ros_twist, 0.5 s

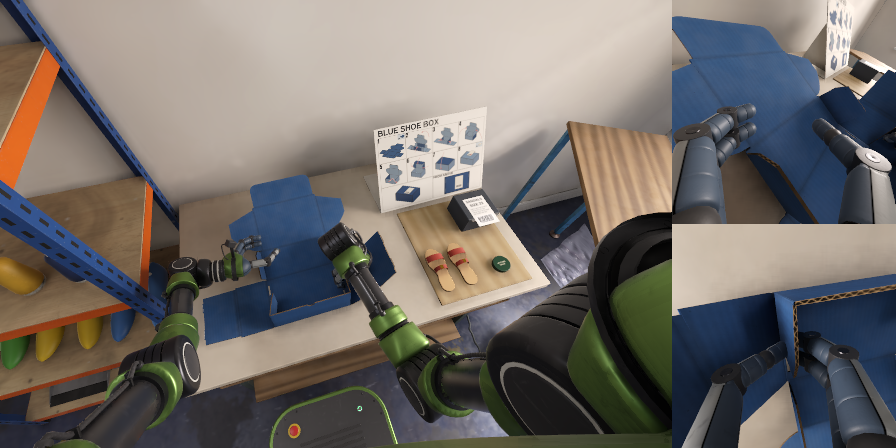R 456 -155 57, -1 19 -98, 3 98 19, 0, tips 0 -3 141, 12 10 146, -12 10 146. L 616 57 98, 53 -77 -34, -76 -61 20, 62, tips 0 41 146, 12 -39 146, -12 -39 146. Base. Head -16 56. Camera 99 -19 927, 54 -16 -83, -28 -96 0

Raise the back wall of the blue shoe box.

right_twist: {linear: {x: -0.002, y: 0.001, z: 0.001}, angular: {x: 0.00, y: 0.00, z: 0.00}}
right_gripper: {position: 0.000}
right_thumb: {thumb_x: 0.000, thumb_y: 0.000, thumb_z: 0.000}
right_index: {index_x: 0.000, index_y: 0.000, index_z: 0.000}
right_middle: {middle_x: 0.000, middle_y: 0.000, middle_z: 0.000}
left_twist: {linear: {x: 0.000, y: -0.010, z: -0.017}, angular: {x: 0.00, y: 0.13, z: 0.11}}
left_gripper: {position: 0.050}
left_thumb: {thumb_x: 0.000, thumb_y: -0.021, thumb_z: -0.001}
left_index: {index_x: 0.000, index_y: 0.009, index_z: 0.001}
left_middle: {middle_x: 0.000, middle_y: 0.009, middle_z: 0.001}
cmd_vel: {linear: {x: 0.000, y: 0.000}, angular: {z: 0.000}}
head: {pan: 0.00, tilt: 0.00}
